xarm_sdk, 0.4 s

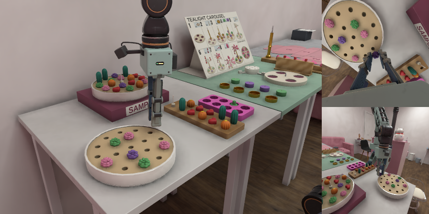R 469 365 77, 1 3 -100, 88 -47 0, 25. Camera 3 754 377, 68 -60 -41, -67 -74 -2
arm.set_servo_cartesian([469.2, 364.8, 76.6, -179.8, -2.2, 62.1])
arm.set_gripper_position(156)

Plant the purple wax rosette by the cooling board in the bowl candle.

arm.set_servo_cartesian([496.1, 400.9, 81.8, -179.9, -25.2, 47.5])
arm.set_gripper_position(121)
